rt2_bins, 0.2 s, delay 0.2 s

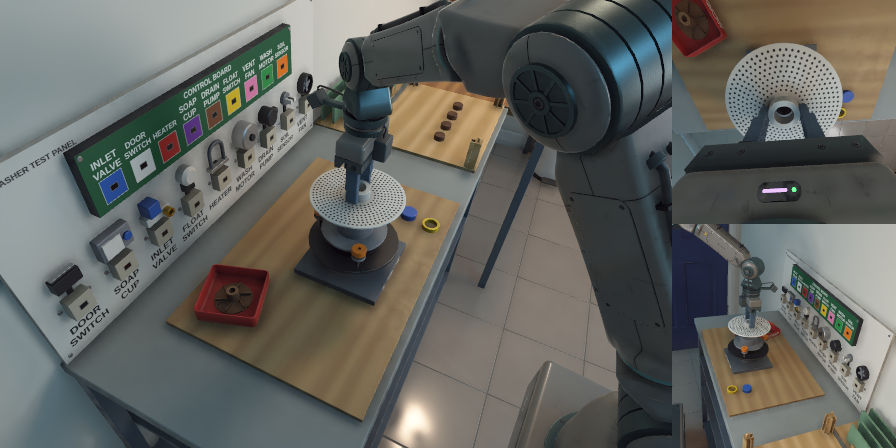R 547 -187 1039, 0 0 -100, 11 -99 0, 43. Base. Camera 275 358 1527, 36 -63 -69, -85 -53 4

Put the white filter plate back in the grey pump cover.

0 128 128 125 128 128 128 178 128 128 128
